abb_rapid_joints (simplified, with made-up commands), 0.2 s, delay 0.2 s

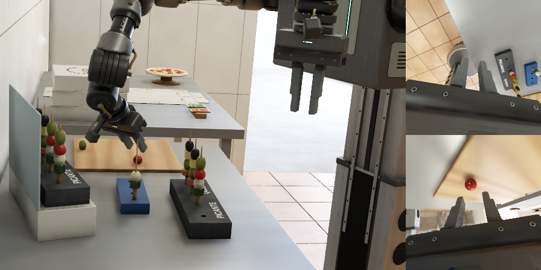R joints 90 14 -141 77 -77 33 -64, 423 -330 62, -58 -31 -75, 47 -88 0, 34. L joints 132 42 -127 129 -66 19 -154, 421 301 298, 0 0 -100, 57 -82 0, 20. Torso joints 842. Camera 1108 1099 490, -51 -83 -24, -86 51 7
T_ROB_R: MoveAbsJ [89.6,14.3,-140.7,77.4,-76.9,32.7,-64.2], v10, fine, tool0;
T_ROB_R: g_MoveTo 33.9;
T_ROB_L: MoveAbsJ [131.7,42.4,-127.2,129.4,-65.9,18.6,-154.1], v10, fine, tool0;
T_ROB_L: g_MoveTo 20.1;
Set_torso [841.6];

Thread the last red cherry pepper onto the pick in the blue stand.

T_ROB_R: MoveAbsJ [85.4,12.9,-142.6,73.1,-74.4,32.3,-64.9], v100, fine, tool0;
T_ROB_R: g_MoveTo 30.9;
T_ROB_L: MoveAbsJ [131.7,42.5,-127.2,129.4,-65.9,18.6,-154.2], v10, fine, tool0;
